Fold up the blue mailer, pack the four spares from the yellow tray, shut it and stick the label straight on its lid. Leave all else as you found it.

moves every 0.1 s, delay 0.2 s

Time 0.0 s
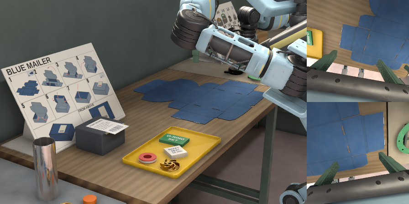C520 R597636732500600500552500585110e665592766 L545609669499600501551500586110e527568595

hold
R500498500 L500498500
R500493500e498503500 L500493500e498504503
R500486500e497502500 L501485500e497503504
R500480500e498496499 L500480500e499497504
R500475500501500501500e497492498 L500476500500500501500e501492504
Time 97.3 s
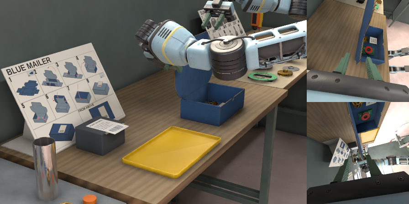C520 R555590707457556429584496446044e653575742 L518613646538569561585500448043e551581557

R489518478500500500460 L513522520500500501460
R492510486500500500460 L507513512500500501460
R497504495500500500460 L503505504500500500460
R500500500500500500471 L500501500500500500473
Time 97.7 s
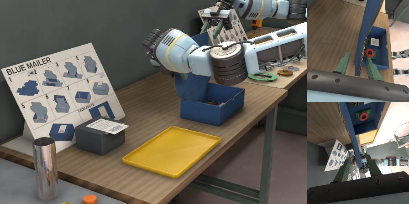C520 R551598698459556428585495448036e650579738 L524623654538570561585500447034e552585561

L500500500
R500500500
hold
hold
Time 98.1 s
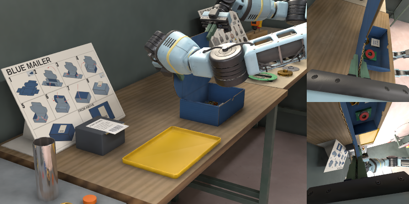C520 R551599697458556428585496447002e650579738 L524623655538570561585500447002e552586561

hold
R505501497508499514500
R510502494517499528500e533509519
R513505493521499534500e539512520
R513507493523499538500e540517515
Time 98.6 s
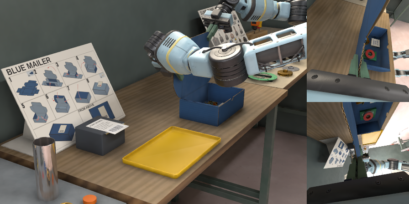C520 R552599696447555436583519448002e657581742 L524623655537570561585501447002e552585561

R511510494525499541500e539522510
R510513495525499542500e535526504
R509514496525499542500
R507515497525499541500
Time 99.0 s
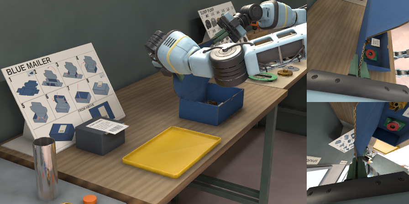C520 R557602693419535453553578467002e673589747 L524623655537570561585501447002e552586561

R504515499525500541500
R502516500526500542500
R499515502525500542500
R496514504525501542500
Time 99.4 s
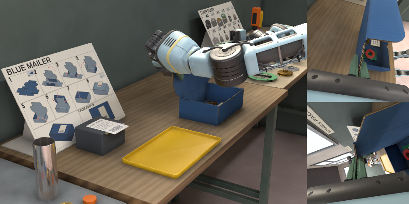C520 R559608692409496458495600503002e681605741 L524623655537570561585501447002e552586561

R497511503520501533526
R499505501509501516500
R500501500502501504500
hold
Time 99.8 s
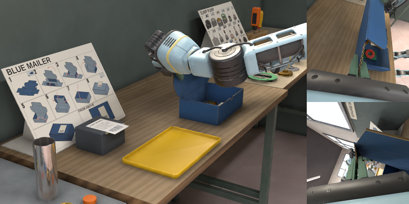C520 R558613693418469453452583529019e676610736 L524623655537570561585501448002e552586561

hold
R500501500
R512505507501500500500
R532513519502499500500
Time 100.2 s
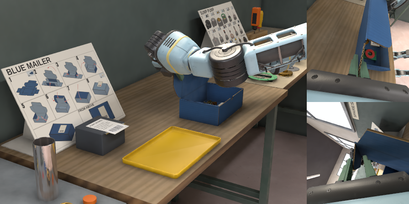C520 R558613693417469453452583529028e676610735 L524623655537570561585501447002e552586561

R537514527511495501521
R524505527527488502500
R510497527539483502500
R502496526544481501500
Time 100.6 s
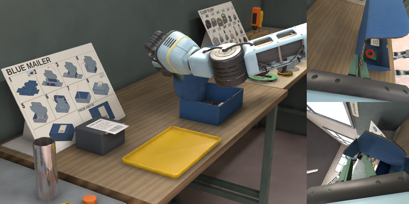C520 R570617702422478441448576540043e684601744 L524623655537570561585500448002e552586561

R499496525545480501500
R495495522547479502500
R490496518548479502500
R485495513549479501500
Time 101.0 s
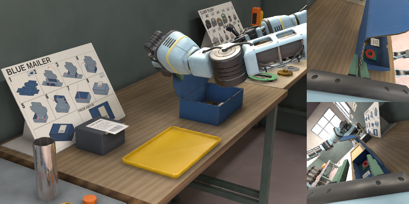C520 R570615713443524421431538561049e673576751 L524623655537570561585500448002e552586561

R484495510547480501500
R489496507530487501500
hold
hold
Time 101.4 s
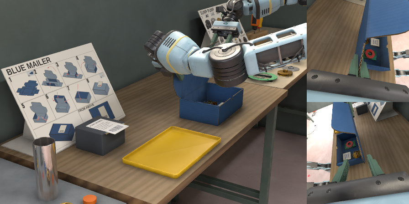C520 R564613718462569438415501552049e659556747 L524623655538570561585500447002e552586561

hold
R500499499500500500500
hold
R495506495500500501494
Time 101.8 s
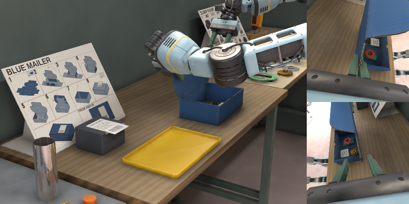C520 R564613718463569438415500552049e659556747 L524623655538570561585500447002e552586561

R487517486501499502500
R482525479501499502500
R482527476
R488521482500500500460
